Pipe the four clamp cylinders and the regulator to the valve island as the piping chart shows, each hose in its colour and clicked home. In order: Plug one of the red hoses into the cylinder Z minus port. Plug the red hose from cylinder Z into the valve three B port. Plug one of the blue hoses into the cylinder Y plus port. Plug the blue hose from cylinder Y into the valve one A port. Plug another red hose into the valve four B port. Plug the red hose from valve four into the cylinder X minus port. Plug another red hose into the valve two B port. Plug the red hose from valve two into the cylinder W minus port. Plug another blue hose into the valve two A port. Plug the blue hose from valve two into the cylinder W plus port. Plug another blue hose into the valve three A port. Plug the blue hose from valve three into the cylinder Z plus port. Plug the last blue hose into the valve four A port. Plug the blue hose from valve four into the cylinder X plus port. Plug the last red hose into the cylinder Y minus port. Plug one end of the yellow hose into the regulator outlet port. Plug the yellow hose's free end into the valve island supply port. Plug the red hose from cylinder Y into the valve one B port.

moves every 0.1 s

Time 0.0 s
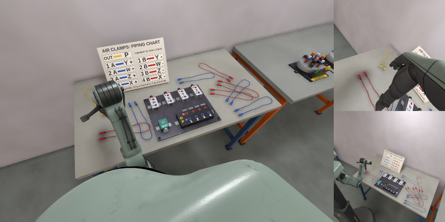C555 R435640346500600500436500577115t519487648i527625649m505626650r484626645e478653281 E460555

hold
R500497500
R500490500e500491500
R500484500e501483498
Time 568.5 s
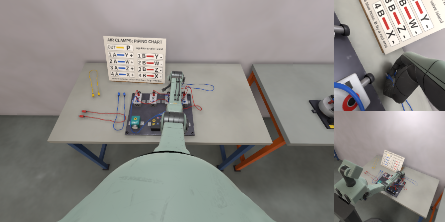C556 R519699438530595511466500594002t522540629i524570630m508552590r487549579e510627321 E500556

Rt501510495i501492496
Ri501493497m500500496r500500496
Rm500500496r500500497
Rt501506498i500496499m500500496r500500497
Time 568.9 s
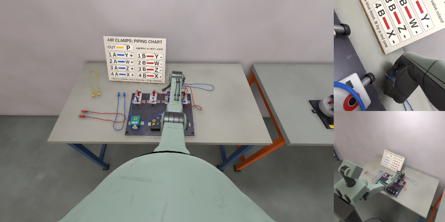C556 R519700438530595511466500594000t522541628i525569629m508552584r487549574e510627321 E500556

R500499500t501504499i500497500m500500496r500500497
R500495500m500500496r500501497
R500489500m500500496r500501497
R500483500t502505498i501496498m500500496r500501497
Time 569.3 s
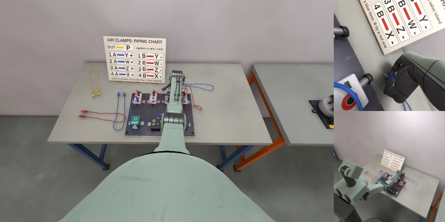C556 R519697438530595511466500594000t522541628i524569630m508552579r487550570e510628320 E500556

R500483500t501505498m500501497
R500487500r499501498
R500492500
Rm500501499r499502499
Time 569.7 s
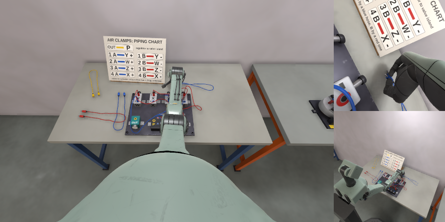C556 R519692438530595511466500594000t522541628i525569630m508553576r486551568e510629320 E500556

hold
hold
hold
R502495500
R505490499
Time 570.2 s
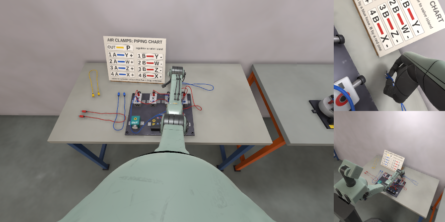C556 R519691438530595511466500594001t522541628i525569630m508554576r486552567e510629320 E500556

R509483498501500500500
R513476497502499500500
R517469495502498500500
R520465494502498500500t502506498i501495498
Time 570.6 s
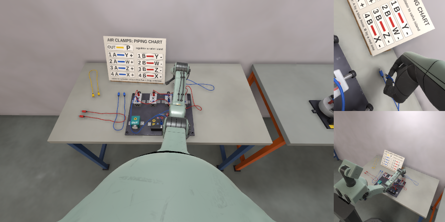C556 R525680437530594514465498594001t522541628i525569630m508554576r486552567e512631317 E500556

R523465493503497500500t502507497i501494497
R526468491502496500500t502508497i501493497
R529472488502494500500t501509496i501492496
R533474486502492500500t501510496i501491496
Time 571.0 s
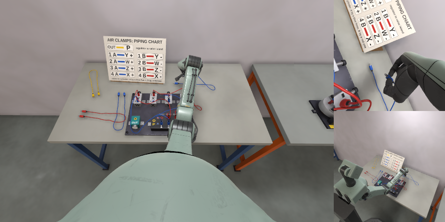C556 R536666433529594520459493591000t523542629i525569630m508554576r486552567e519633314 E500556

R535477485501490500500t502511495
R537478484501489500500i502490495
R537481482502489500500
R535484481501489500500
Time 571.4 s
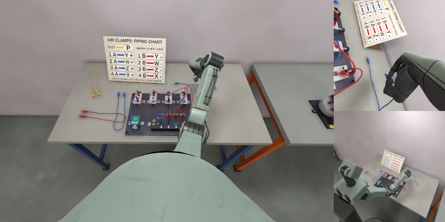C556 R552656426525593527444491583000t523542629i524569631m508554576r486552567e529632312 E500556

R531490477500487500500
R528497473500486500500
R524506470499485500500
R521513466497483500500
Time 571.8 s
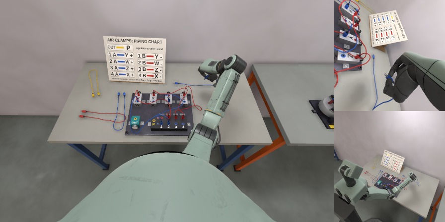C556 R564654414520592533428491569000t523542629i525569631m508554576r486552567e539632308 E500556

R518517463497483500500
R517519463497483500500
R514522463497483500500
R512523465497483499500
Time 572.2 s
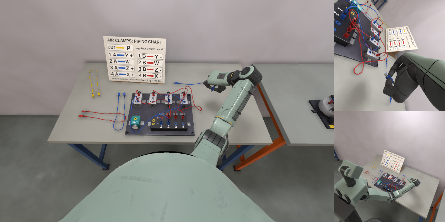C556 R571662398512593534413493548000t523542629i525569631m508554576r486552567e545634302 E500556

R510526467496484499500
R507529468496486499500
R504532470496487499500
R502534471496487499500
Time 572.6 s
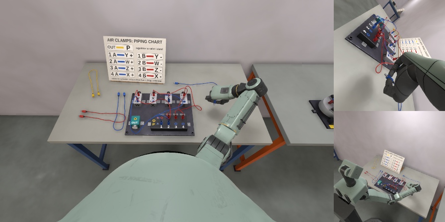C556 R574673385507594533405497530000t523542629i525569631m508554576r486552567e547636297 E500556

R501534475497489499500
R500534478497491498500
R500532483497493498500
R501529488498495499500
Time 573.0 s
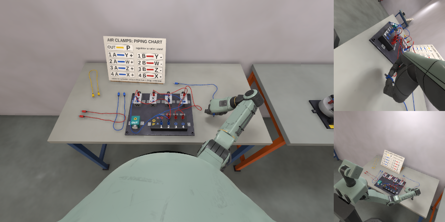C556 R574690374504596529401500513000t523542629i525569631m508554576r486552567e547638294 E500556

R500523493499497500500
R500517497
R500510499t501509496i501492496
R500505500t501506497i501495497
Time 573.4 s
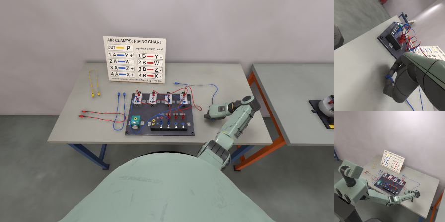C556 R574698372503596528401500510000t523542629i525569631m508554576r486552567e547638293 E500556

Rt501504498i501496498
hold
hold
Rt500502499i500498499
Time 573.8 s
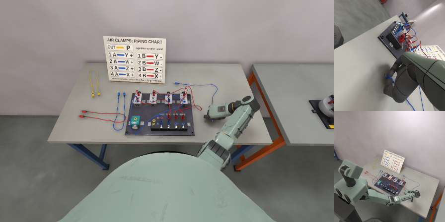C556 R574699372503596528401500510001t523542629i525569631m508554576r486552567e547638293 E500556

Rt500501500i499500500
Rt500499500i500501500
hold
Rt500498500i500501500
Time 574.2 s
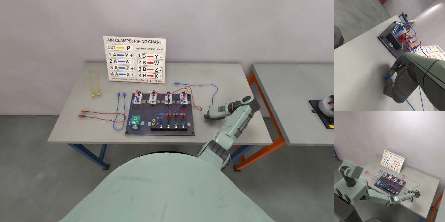C556 R574699372503596528401500510002t522541629i524570631m508554576r486552567e547638293 E500556

Ri500502500
Rt500495500i499506500m500499503r500499502
Rt500492501i499509500m500499507r501497507
Rt500495500r501497508
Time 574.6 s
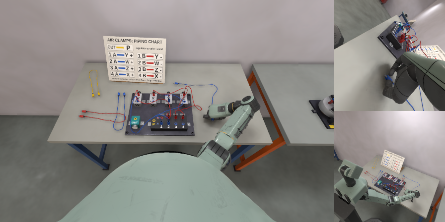C556 R574699372503596528401500510009t522536629i524575631m508553579r486551570e547638293 E500556

Rm500500507r501498508
Rm500500507r500499506
Rm500500506
Rm500500504
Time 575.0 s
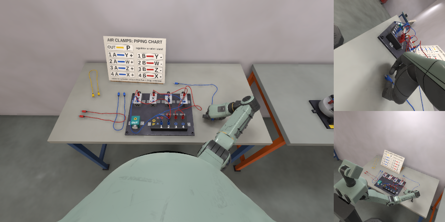C556 R574699372503596528401500510013t522534629i523579631m508552588r487548579e547638293 E500556

Rr500500501
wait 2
R500497500
R500493500
R500486502
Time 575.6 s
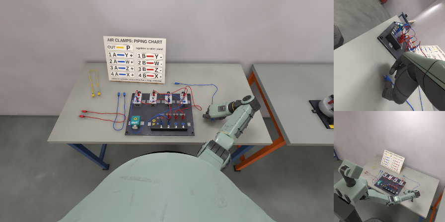C556 R574697372503596529401500510013t522534629i523579631m508552589r487548580e547638293 E500556

R500479504
R500475508500499500500
R501475511
R502479510500500500500
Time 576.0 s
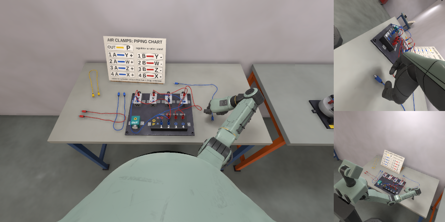C556 R574688375503596529400500509013t522534629i523579631m508552589r487548580e548636296 E500556

R501486507
R500492504
hold
hold
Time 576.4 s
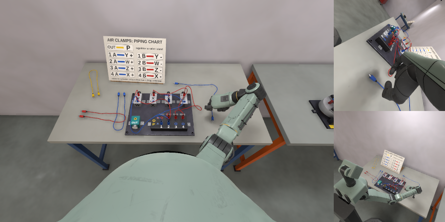C556 R575683377503596529400500510013t522534629i523579631m508552589r487548580e549634298 E500556

R500500500
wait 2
R500500500500502500500t500501500i500499500
R500499500500505500500
R499499499499509500500
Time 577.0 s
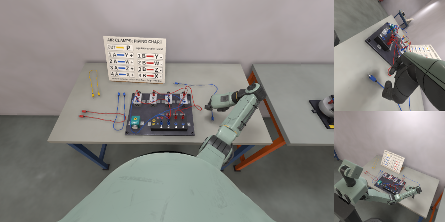C556 R575683377504596528401500515012t522535629i523579631m508552589r487548580e548635297 E500556

R499499498499513500500
R500499498498517501500
R500500498498521501500
R500499498498523501500
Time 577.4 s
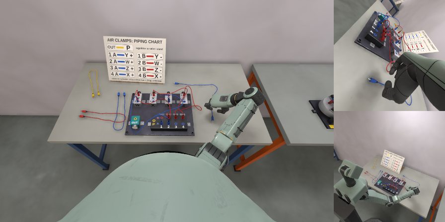C556 R575682376511597523410500543012t522535629i523578631m508552589r487548580e544641292 E500556

R499499498498524501500
R499499498498524501500
R500499498498524501500
R500499498499524501500
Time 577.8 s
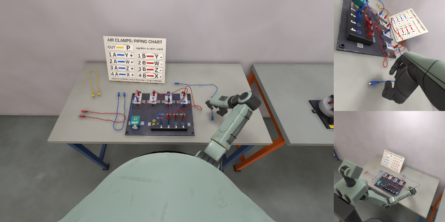C556 R575682375516598514432500573012t522535629i523578631m508552589r487548580e538647285 E500556

R500499498499525502500
R500497498499524502500
R500496497499524502500
R501495496499524502500
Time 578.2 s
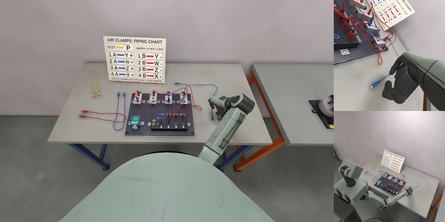C556 R575680373516599506464500593012t522535629i523578631m508552589r487548580e532651280 E500556

R501493496499524502500
R501493496500524502500
R501494495500524502500
R501495495500525502500
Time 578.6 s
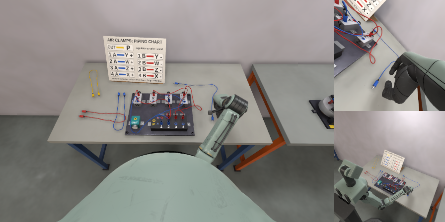C556 R576677371513599500502500600012t522535629i523578631m508552589r487548580e527654277 E500556

R501497496500524502500
R501500496500524502500
R501501496500524502500
R501502495501524502500
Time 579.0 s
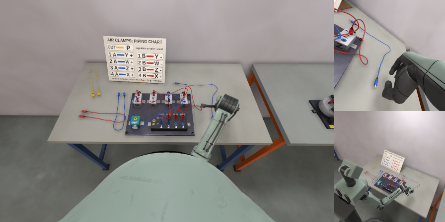C556 R577677369509600497539500592011t522535629i523578631m508552589r487548580e523655275 E500556

R501502495501524502500
R501502495501524502500
R501503496501525502500
R501504496501525501500
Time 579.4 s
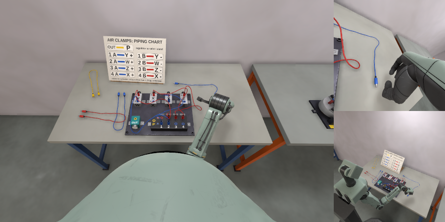C556 R577679367503600496571500571011t522535629i523578631m508552589r487548580e520656275 E500556

R501505495501524501500
R501507495502523501500
R500508496502521501500
R500508496501518501500
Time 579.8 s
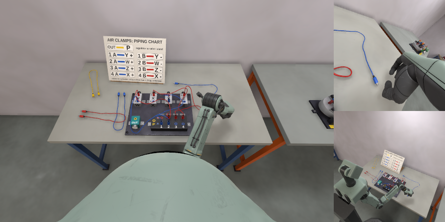C556 R577682365501600499591500543011t522535629i523578631m508552589r487548580e518656276 E500556

R500507498501514500500
R500506498500510500500
R500504499500507500500
hold
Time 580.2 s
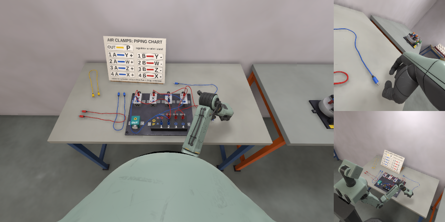C556 R577684364500600500596500529011t522535629i523578631m508552589r487548580e517656277 E500556

R500500500
hold
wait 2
R499504502
R498509504
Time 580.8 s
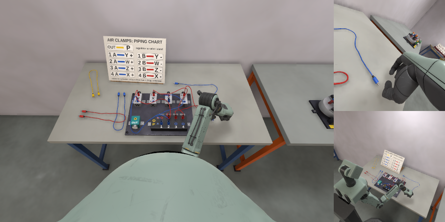C556 R577685364500600500596500529011t522535629i523578631m508552589r487548580e517656277 E500556

R497515507500501501500
R497520509
R497522510501501500500
R497522508
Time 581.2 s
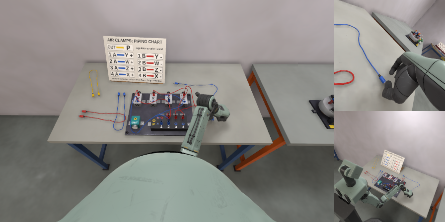C556 R576693368499600500596501528011t522535629i523578631m508552589r487548580e517656278 E500556

R498518505
R499513502
R500509501
R500506500
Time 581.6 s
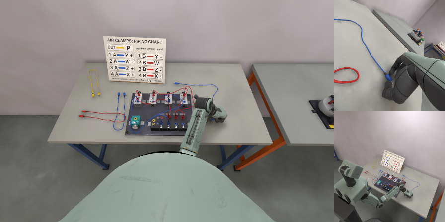C556 R575699370500600500596500528011t522535629i523578631m508552589r487548580e516656278 E500556

hold
hold
R500501500
R500502500
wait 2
Rt500502500i500497500
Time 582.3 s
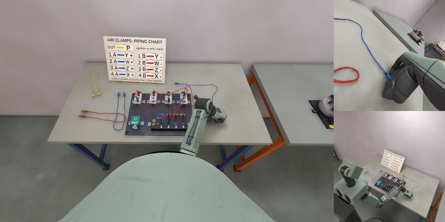C556 R575700370500600500596500528011t522535629i524578630m508552589r487548580e516656278 E500556

Rt500504500i500495500
hold
Rt500503500i501496501
Rt500502500i501496501
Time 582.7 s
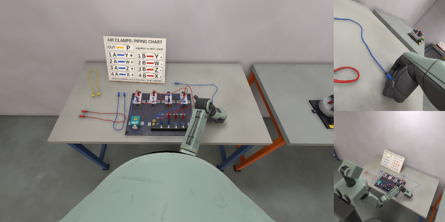C556 R575700370500600500596500528005t522539629i524573630m508552589r487548580e516656278 E500556

Ri501496501
Rt500498499i499500500
Rt500501498i500498498m500500499r500500499
Rt501506497i501495497m500500496r500500496
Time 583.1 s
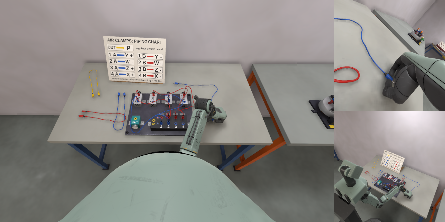C556 R575700369500600500596500528004t522539628i524570629m508552589r487548579e516656277 E500556

Rt501509496i502492496
Ri501493497m500500496r500500496
Rt501508497i501492497m500500496r500500497
R500498500m500500496r500500497
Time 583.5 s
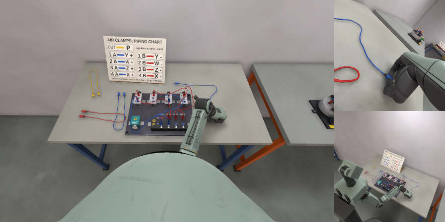C556 R575701369500600500596500528000t522541627i525568629m508553584r487548575e516656277 E500556

R500494500t501508497i501492497m500500496r500500497
R500489500t501509497i501492497m500500496r500501497
R500483500i501491496r500501497
R500483500t502510496i502491496m500500497r500501497
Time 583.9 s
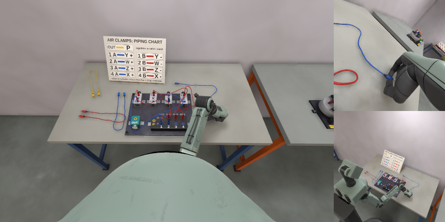C556 R575696369500600500596500528000t522541628i525568630m508553579r487549571e517656278 E500556

R500487500
R500492500m500501498r500501498
hold
hold
Rm500501499r500502499
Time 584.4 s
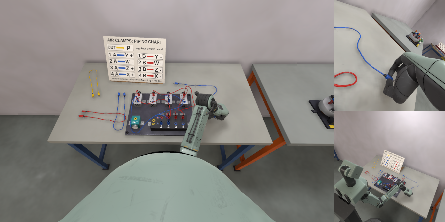C556 R575692369500600500596500528000t522541628i525568630m508554576r487551567e517655279 E500556

hold
hold
R500496500
R500490501
R499482503499499500500
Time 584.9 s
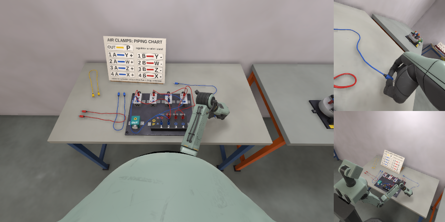C556 R575689370500600500596500528001t522541628i525568630m508554576r487552567e517655279 E500556

R498474505498497499500
R497464511497494498500
R496457517495491497500
R494451524493488495500
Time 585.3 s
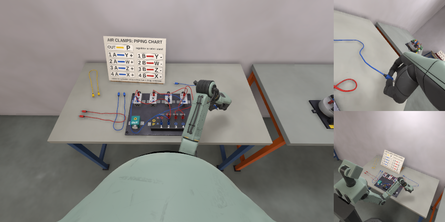C556 R574672375504600494592498538001t522541628i525568630m508554576r487552567e519652287 E500556

R492447529492486493500
R491445531492484492500
R490445533493482491500
R490445533493482490500
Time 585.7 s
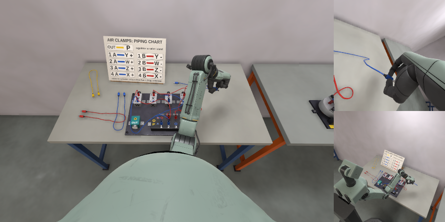C556 R571650387518597487581493558001t522541628i525568630m508554576r487552567e519642304 E500556

R490444532494483490500
R490445533495483490500
R490445532496483489500
R490445531497483488500
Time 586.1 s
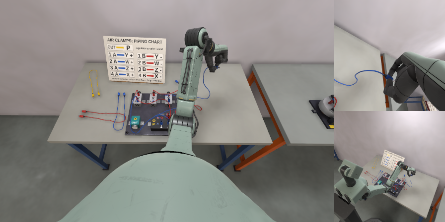C556 R567622404540591486558487580001t522541628i525568630m508554576r487552567e518629318 E500556

R490446531498484488500
R490446531499484488500t503510496
R490446530499484488500
R490446529500484488500
